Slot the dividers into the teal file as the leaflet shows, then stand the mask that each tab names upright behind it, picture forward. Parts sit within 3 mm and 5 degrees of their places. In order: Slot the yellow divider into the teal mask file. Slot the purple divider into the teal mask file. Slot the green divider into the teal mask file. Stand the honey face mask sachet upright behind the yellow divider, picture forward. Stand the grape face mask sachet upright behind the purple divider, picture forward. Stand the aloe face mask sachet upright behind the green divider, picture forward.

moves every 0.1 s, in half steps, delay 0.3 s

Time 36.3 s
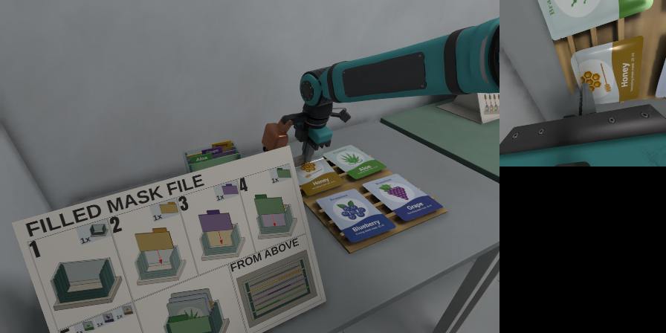C535 R535618430493598516542518411002

R506364459524500511500
R489360462527502513500
R467362467527502513500
R437372473527502513500
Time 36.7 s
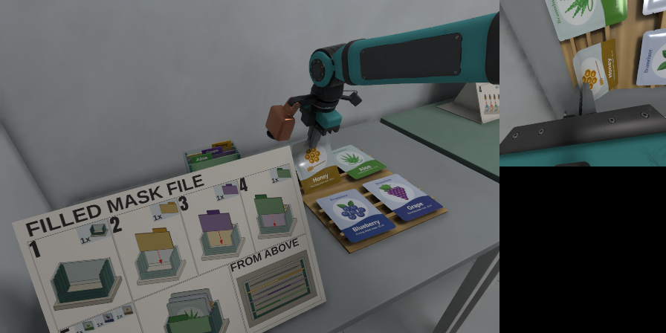C535 R537601424490597523541525412002

R411386483525504512500
R383406491522504510500
R362420500516504507500
R349436506513504506500
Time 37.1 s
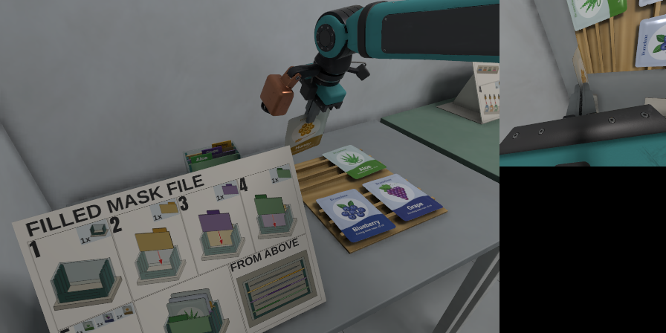C535 R531579419484591537538540417002

R342448508510504507500
R340460508510504507500
R342470506510506506500
R353482507511504505500
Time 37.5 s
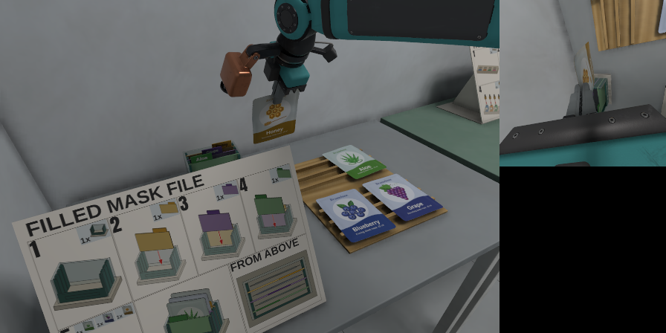C535 R509566419482587546534549420002

R367492506509504504500
R393500506507502505500
R415504504505502504500
R444504502
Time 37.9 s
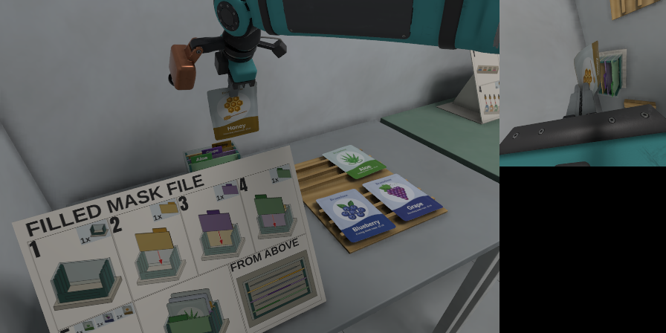C535 R483562421481584551530554422002

R464504500
R484502498502500501500
hold
R500498500502500501500
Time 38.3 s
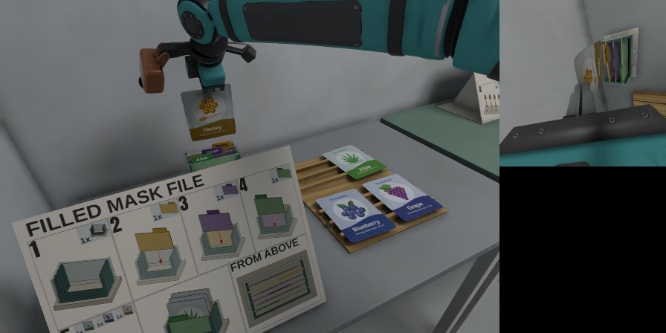C535 R469563422481582553528557423002

hold
R503496499
hold
hold
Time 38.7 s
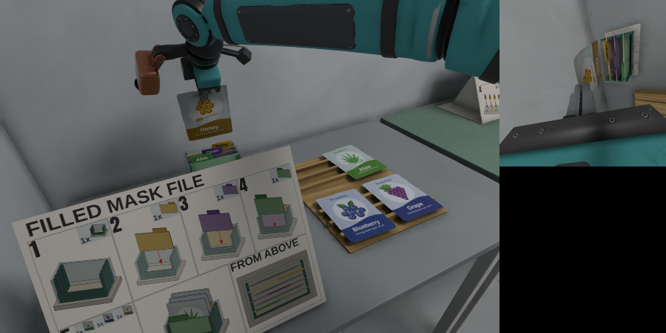C535 R467564422481582554528557423002

hold
hold
hold
hold
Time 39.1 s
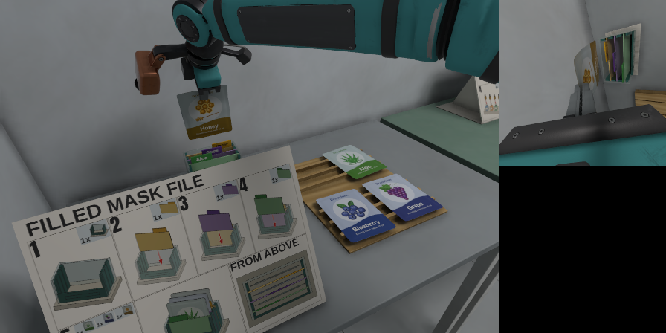C535 R467564422480582554528558423002

hold
hold
hold
hold
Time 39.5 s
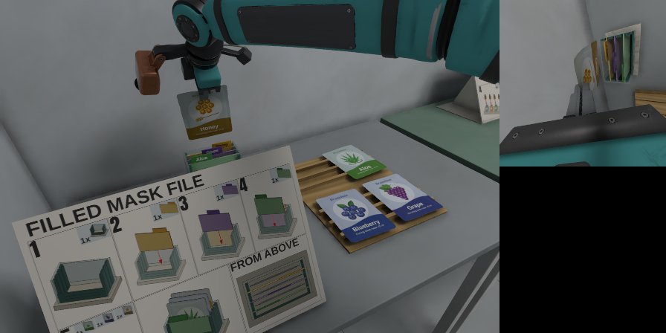C535 R467564422480582554528558423002

hold
R499498497501498498500
R498500495501494496500
R496502494502490494500
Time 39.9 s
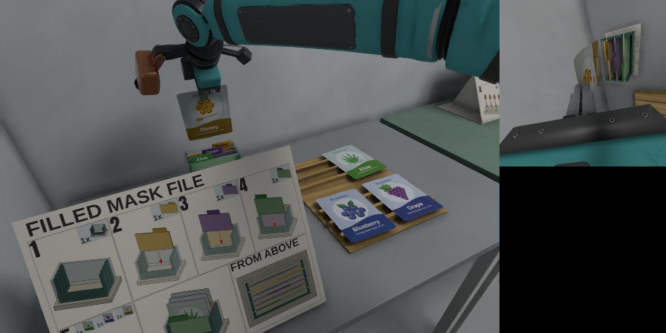C535 R467564422480582554528558423002

R494502493502488494500
R494502493502488494500
R493504495502490495500
R497514496
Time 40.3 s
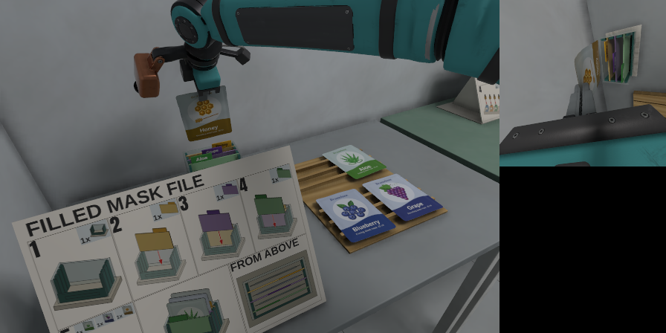C535 R467564421480582554532557425002

R499524497501496498500
R501534498
R502536496
R500528496499500502500
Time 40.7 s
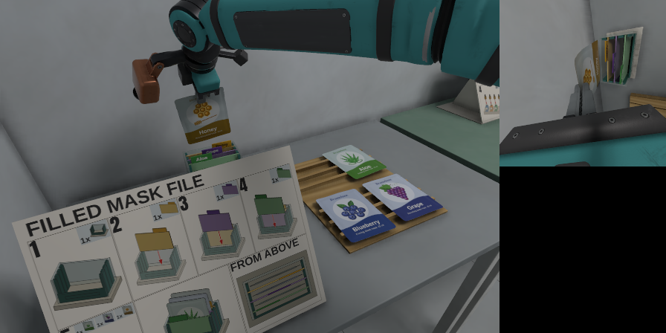C535 R465566421480582554538557427002

R496516495
R497508496497500505500
R501506498496500507500
R507508499497500510500
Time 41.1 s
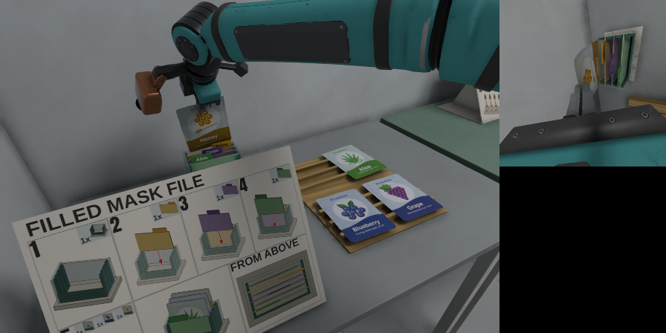C535 R465572421479582554538557427002

R513510502496500512500
R516512503496500513500
R518512504496500514500
R514508502
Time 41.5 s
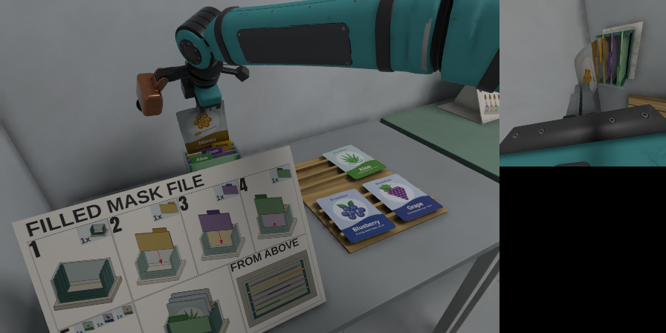C535 R465574421476582552536557426002

R509502500
hold
hold
hold
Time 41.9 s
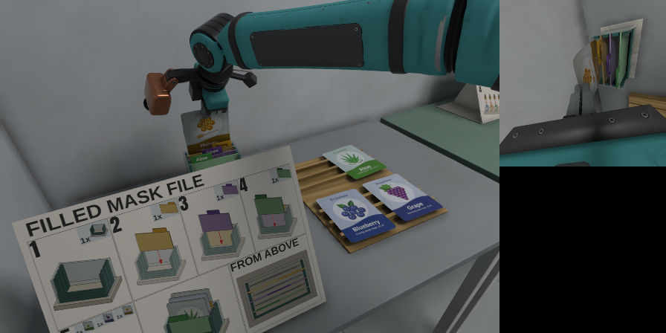C535 R467576422471581550532558425002

R501506503491500496500
R499516506479500493500
R498526510467500490500
R499530513462500488500
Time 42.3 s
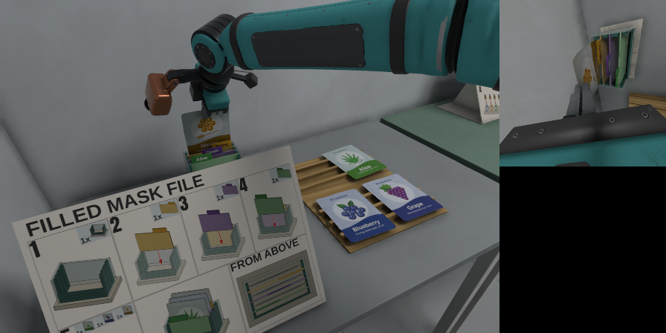C535 R467576422471581550532558425002

R499530513458500487500
R499532513459502485500
R498532514459502485500
R497532512459502485500
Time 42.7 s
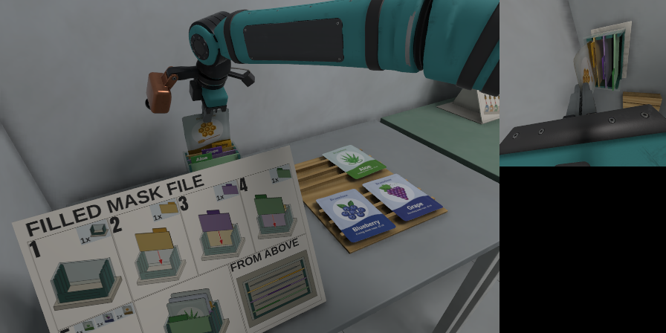C535 R467580423475589538534545417002

R497530512458500487500
R497530512458500487500
R497532512468496489500
R498532510478494491500
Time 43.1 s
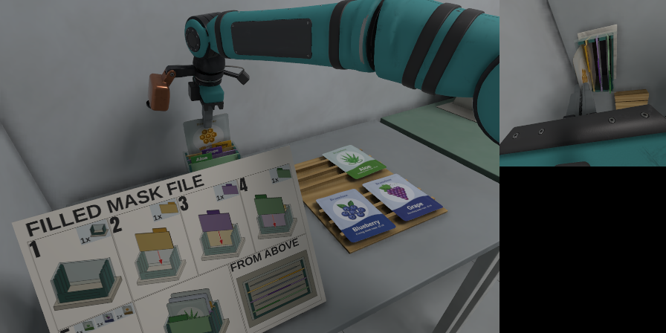C535 R466586426484598513536518409002

R500522506
R501512503494498498500
hold
R503498499
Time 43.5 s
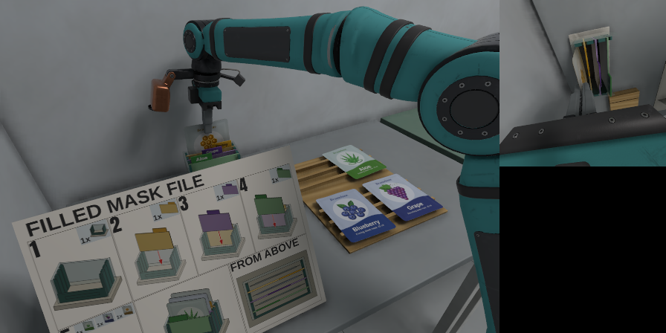C535 R465592428490599495539500408002

hold
hold
hold
R503496499500500500510
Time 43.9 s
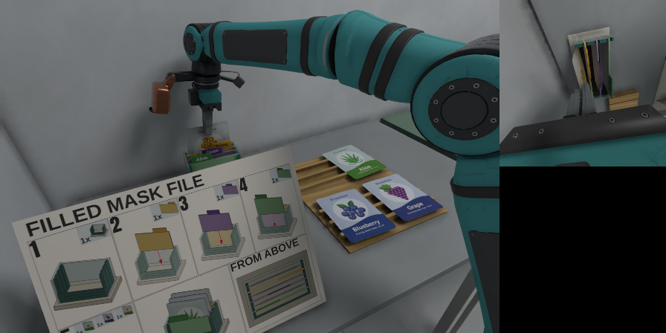C535 R466593428490599494539498408002

R501496503
R499496506
R499498508
hold
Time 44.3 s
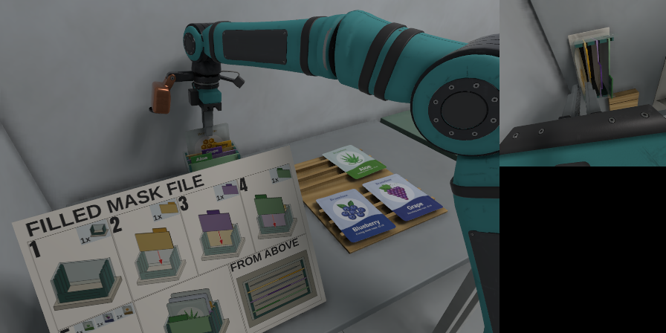C535 R466593428490599494539498408012

hold
hold
hold
R502470496
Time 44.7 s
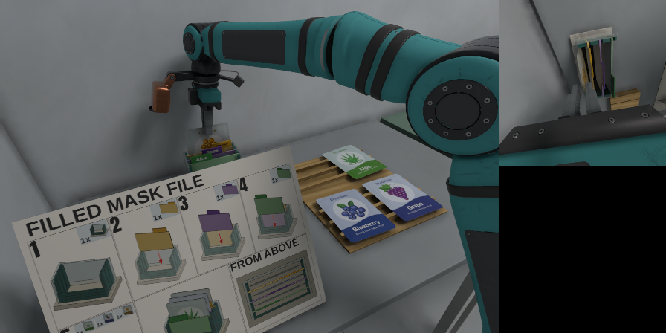C535 R465593430491599494539498408012

R509446495
R543438490502500501500
R587454485504500500500
R628486476506500501500
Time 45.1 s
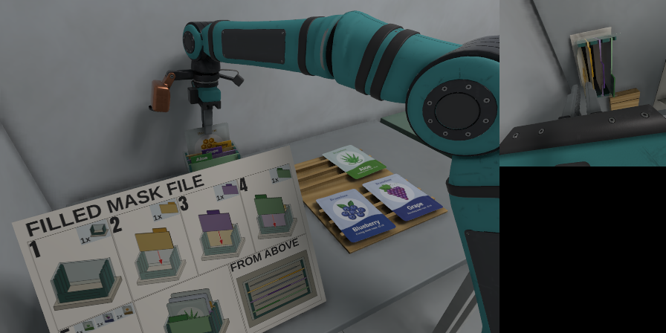C535 R465592430491599494539498408012

R651512473509500499540
R660532471509500499540
R663540470509502499531
R666542469510502498500
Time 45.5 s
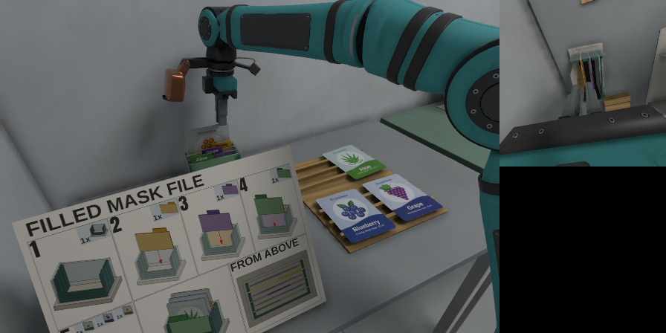C535 R479586427490599496539500408014

R666542469510502498500
R666542468510502498500
R665544469508500497500
R666544470508500497500
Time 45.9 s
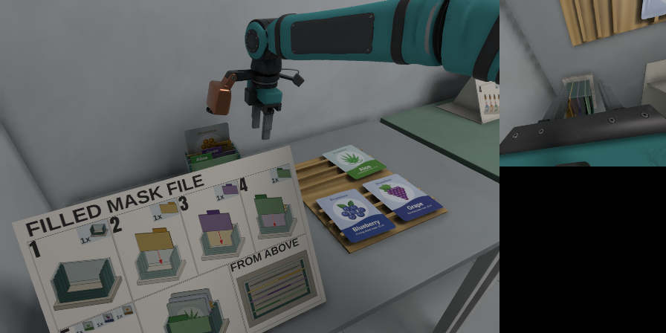C535 R505592423490600501539505408055

R666544470508500497500
R667542470509502499500
R667542470509502499500
R667542470510502498500
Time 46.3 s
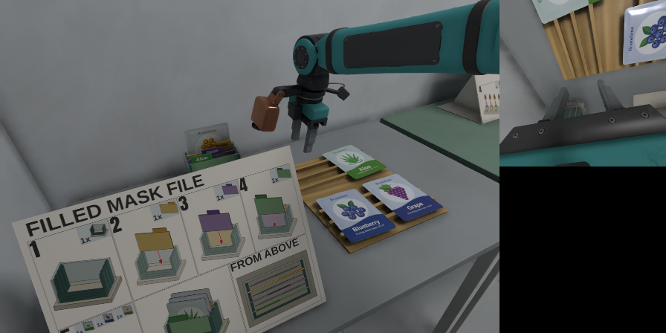C535 R532600418491599506538509408055

R664542470510502498500
R657540470508502497500
R648538472508502497500
R619530478
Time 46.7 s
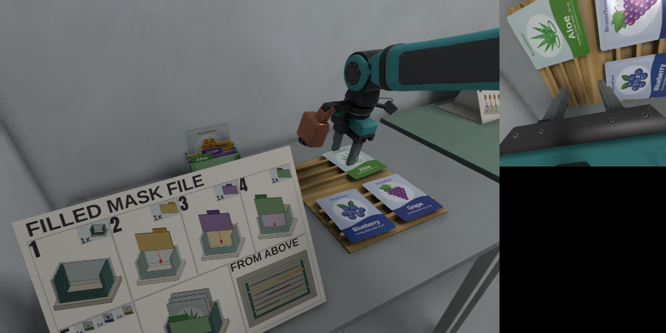C535 R556607414491599510538513408055

R588522484505500498500
R553512491
hold
hold
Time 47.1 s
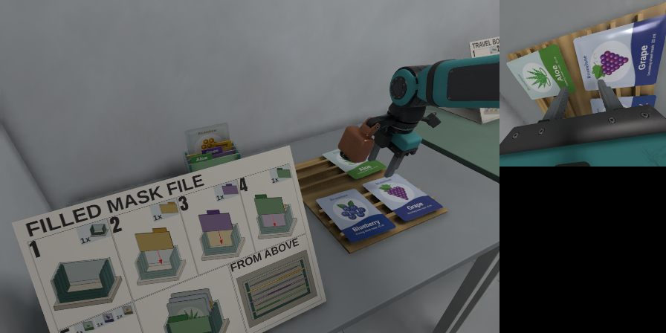C535 R582614409492599515537517409055

hold
hold
hold
hold
hold
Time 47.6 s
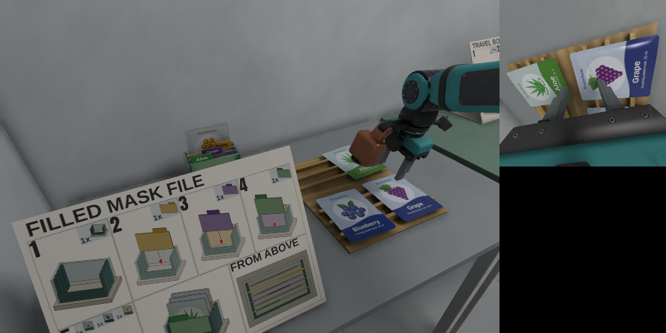C535 R587615408493598516537518409055

R499498497
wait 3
R498516499
R498534499501502498500
R499548497
R499552497
R500546496
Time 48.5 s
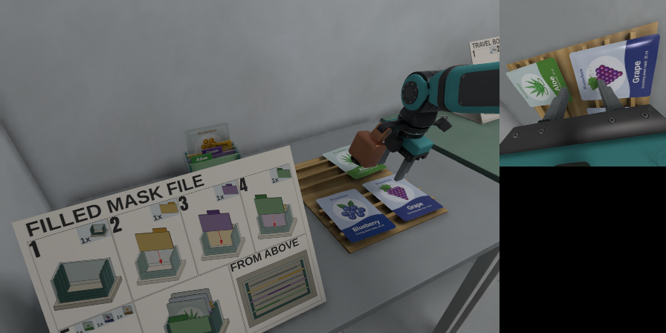C535 R586616408493598516537518409055

R499536497
R499522497
hold
hold
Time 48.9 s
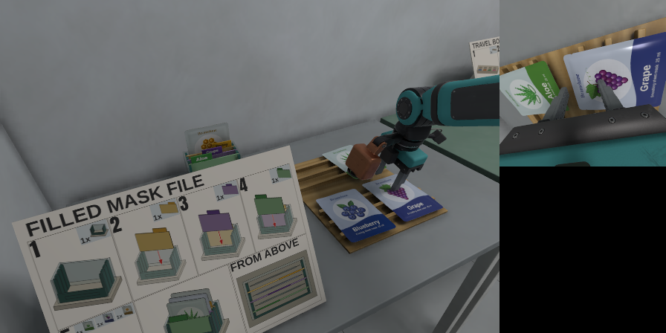C535 R586625408494598516537517409055

R501500498500500500491
hold
hold
R500498500
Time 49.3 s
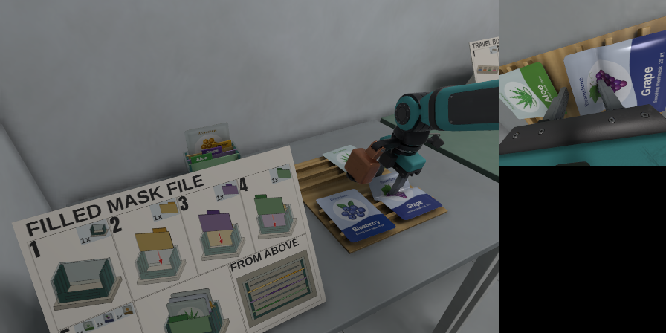C535 R586627408494598516537517409055

R501498498
R504500489
R507502481500500500478
R507502481
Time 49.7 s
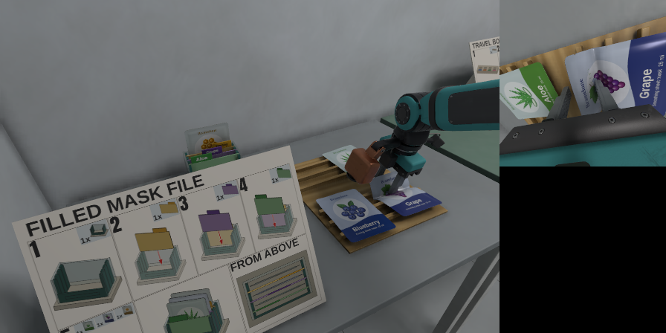C535 R586627408494599516537517409046

hold
R502500494500500500497
R501500498500500500490
hold
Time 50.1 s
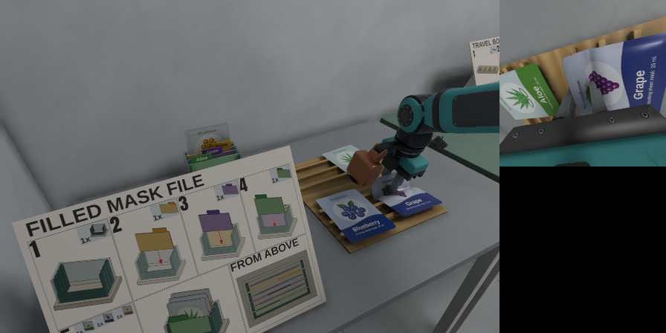C535 R587627406494599516537517409024

R499498497500500500509
hold
R501498498
hold
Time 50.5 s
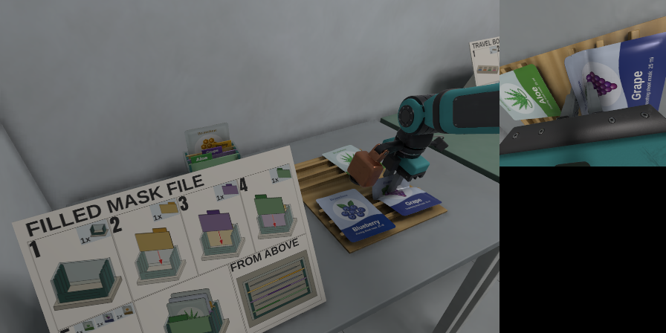C535 R587628406494599516537517409015

R501496498
R501484496
R502472494
R503466493
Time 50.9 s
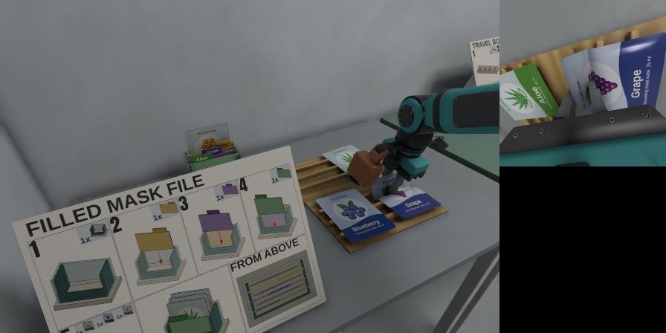C535 R587627406494599516537517409024

R502470494502500501490
R502474494500500500490
R502478494500500500476
R502484494
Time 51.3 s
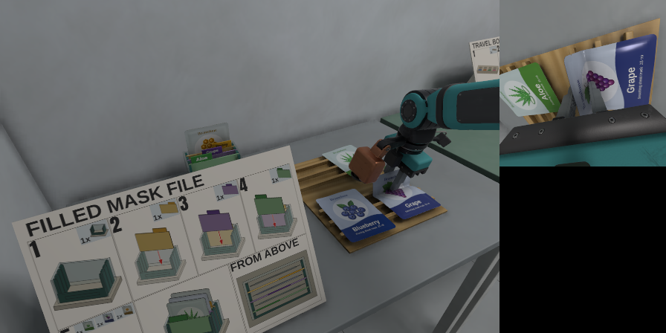C535 R587624405494599516537517409024

hold
hold
hold
hold
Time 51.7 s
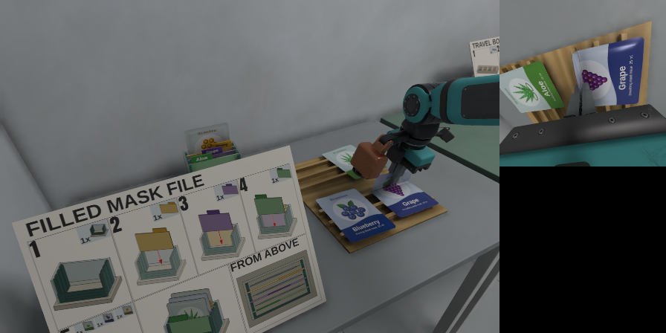C535 R588621404494599516537517409002

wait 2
R500490496500500500509
R501480492
R503462486502500501500
R508446480
R511422472506502502500
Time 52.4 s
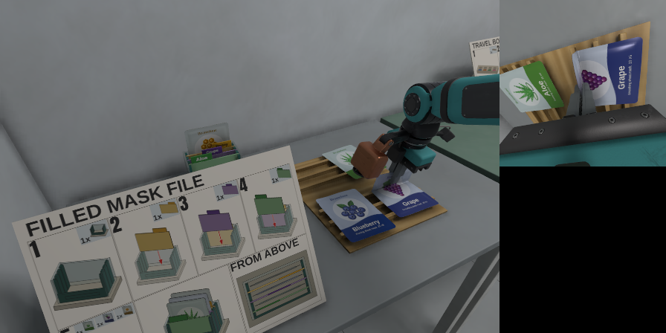C535 R588620404494599516537517409002

R513402467511502504500
R511382461517500507500
R505370461522500509500
R488364465526500510500
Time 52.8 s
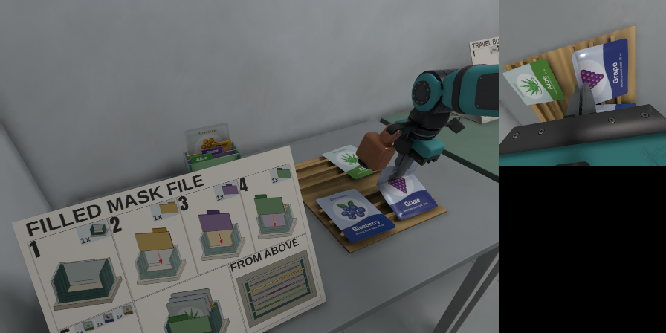C535 R589613402493598517537518409002

R466366471528500511500
R438378482526500510500
R412392495524500510500
R387414509519500507500
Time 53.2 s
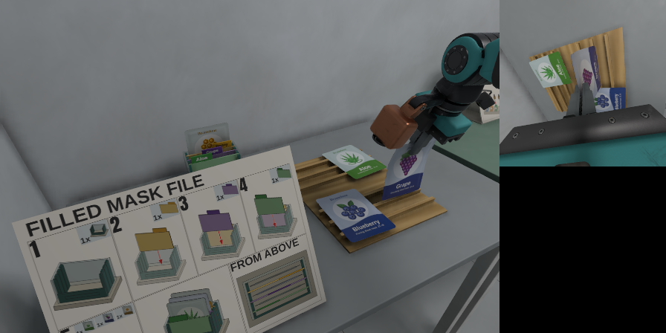C535 R589590395488595529535532412002

R366430518515500506500
R350446525511500504500
R343456529509500506500
R339464532507500505500
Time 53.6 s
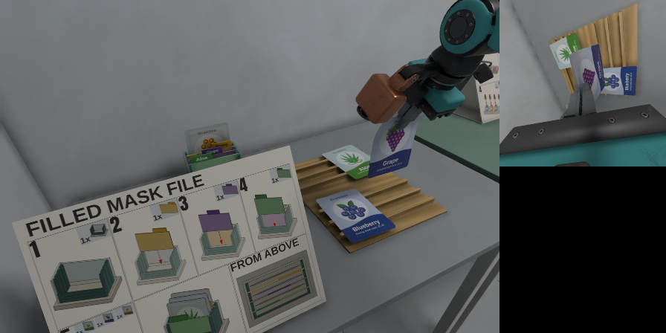C535 R574573395485590541533544416002

R337470533507500505500
R337476534
R335480533505500504500
R336484532505500504500
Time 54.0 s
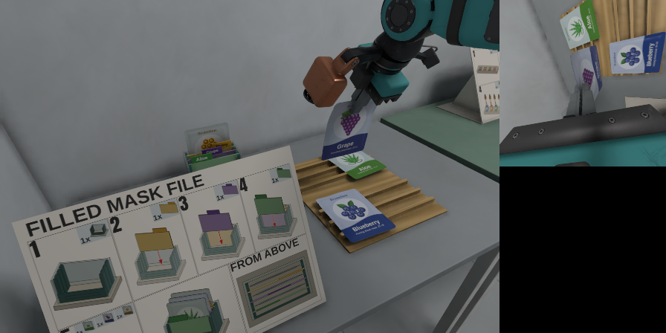C535 R549566400484588546531548418002

R335488534507502505500
R336492532507502503500
R336498533507500503500
R339502533506500502500
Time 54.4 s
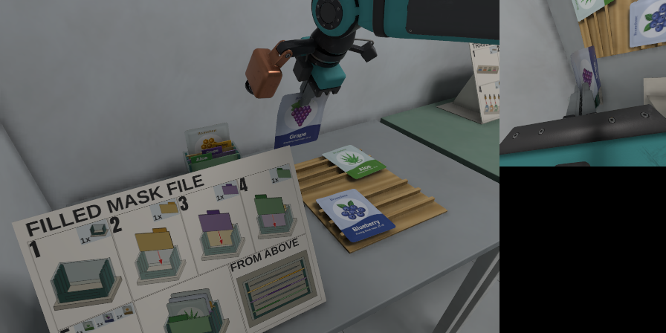C535 R523563405483586548530551419002

R345504533505500504500
R357504530505500504500
R371504526505500504500
R395504520506500502500
